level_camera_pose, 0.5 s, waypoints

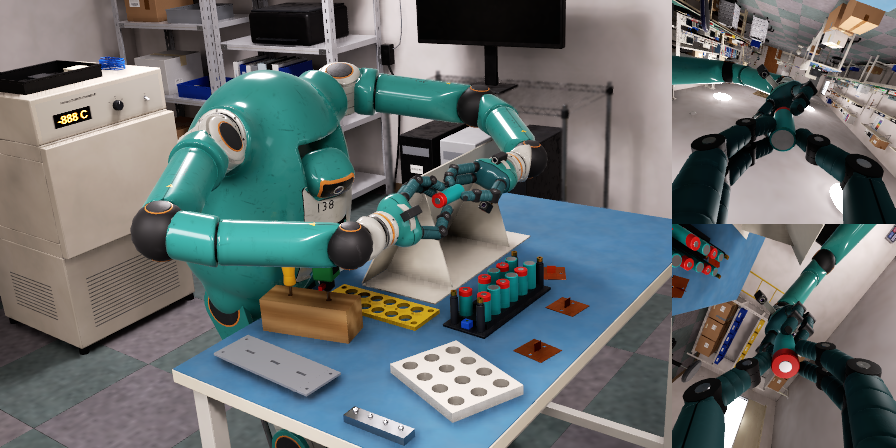R 138 495 1382, 67 0 74, -42 -82 39, 23, tips 0 -20 146, 12 19 147, -12 20 147. L 178 495 1425, -68 -2 -73, 71 25 -66, 16, tips 0 18 145, 12 -16 146, -12 -15 146. Base. Camera 793, -3 35 93, 100 8 0
R535624596567500574458418539023t500500500i500500500m500500500 L544624606432498427571525434016t500500500i500500500m500500500 B500500500

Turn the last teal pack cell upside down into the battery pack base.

R533624594567502574459418540028t500498500i500503500m500502500 L546624608432498427571525434001t500485494i500512495m500512496
